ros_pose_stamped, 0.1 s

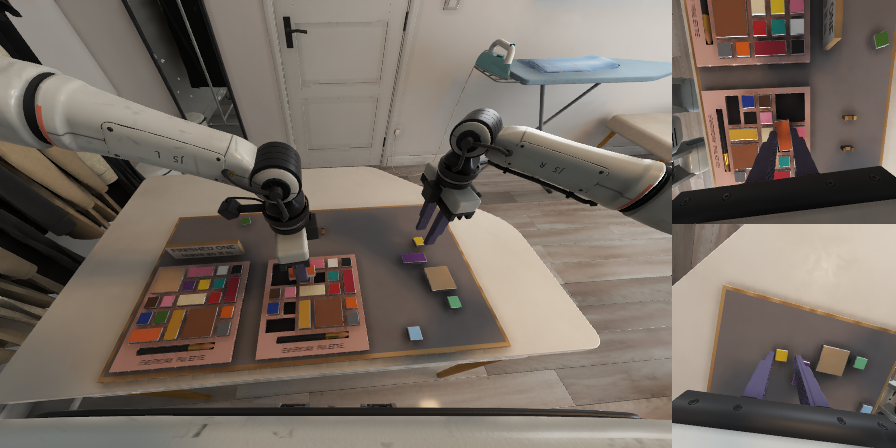R 489 -223 863, -1 0 -100, -98 -18 1, 36. L 387 76 866, 1 0 -100, 98 18 1, 24. Base. Head 0 50. Camera 147 0 1303, 64 0 -77, 0 -100 0
right_pose: {position: {x: 0.4893, y: -0.2227, z: 0.8625}, orientation: {x: 0.769, y: -0.639, z: -0.004, w: 0.001}}
right_gripper: {position: 0.0361}
left_pose: {position: {x: 0.3866, y: 0.0760, z: 0.8659}, orientation: {x: 0.640, y: 0.769, z: 0.004, w: 0.005}}
left_gripper: {position: 0.0242}
base: {forward: 0.0000, left: 0.0000, turn_left: 0.000}
head: {pan: 0.001, tilt: 0.871}

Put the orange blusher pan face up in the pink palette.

right_pose: {position: {x: 0.4925, y: -0.2175, z: 0.8611}, orientation: {x: 0.762, y: -0.647, z: 0.002, w: 0.001}}
left_pose: {position: {x: 0.3356, y: 0.0945, z: 0.8624}, orientation: {x: 0.658, y: 0.753, z: 0.001, w: 0.002}}
left_gripper: {position: 0.0182}
